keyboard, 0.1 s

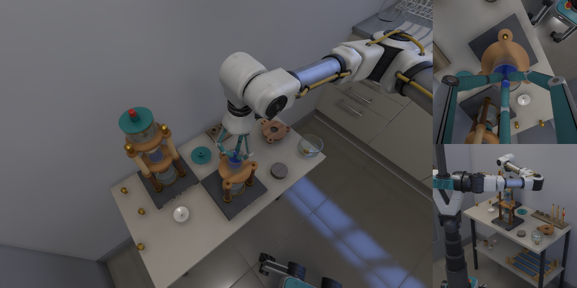R 38 563 339, -1 100 -2, -41 -2 -91, 9, tips 0 -9 198, 9 6 198, -10 6 199. Base. Camera 835, -3 83 56, 100 4 0

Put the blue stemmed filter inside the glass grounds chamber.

> r1 z4 thumb 0 -1 0 index 1 1 0 middle -1 1 0
